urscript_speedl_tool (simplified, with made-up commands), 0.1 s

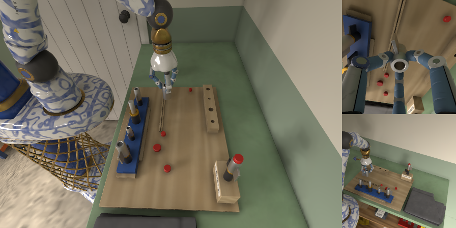R -37 427 501, 0 100 0, 96 0 -27, 27, tips 0 -19 146, 19 11 146, -20 12 146. Base. Camera 1402, -3 76 65, 100 4 0

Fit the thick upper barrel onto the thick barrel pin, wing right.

speedl(in_tool([-0.030, -0.035, -0.087, -0.01, 0.01, -1.51]), a=5)
rq_move(233)
set_thumb([0.000, 0.000, 0.000])
set_index([0.000, 0.000, 0.000])
set_middle([0.000, 0.000, 0.000])
set_base([0.000, 0.000, 0.00])
